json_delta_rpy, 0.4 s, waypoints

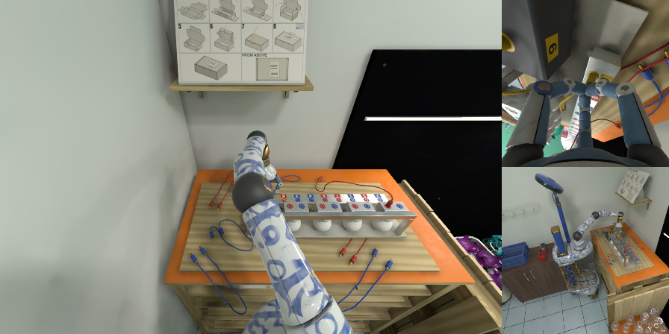R 596 68 963, -23 -24 -94, 95 -28 -16, 0, tips 0 -6 134, 3 5 134, -8 4 133. Base. Head 0 40. Camera 23 151 1603, 77 0 -64, 0 -100 0

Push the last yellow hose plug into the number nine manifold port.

{"arm": {"position": {"x": -0.4, "y": 0.2, "z": -14.0}, "rotation": {"roll": 0.2, "pitch": -0.3, "yaw": -0.5}, "thumb": {"thumb_x": 0.0, "thumb_y": 10.1, "thumb_z": -7.0}, "index": {"index_x": -10.1, "index_y": -8.0, "index_z": -9.6}, "middle": {"middle_x": 13.1, "middle_y": -6.5, "middle_z": -8.5}}, "head": {"pan": 0.0, "tilt": 0.4}}
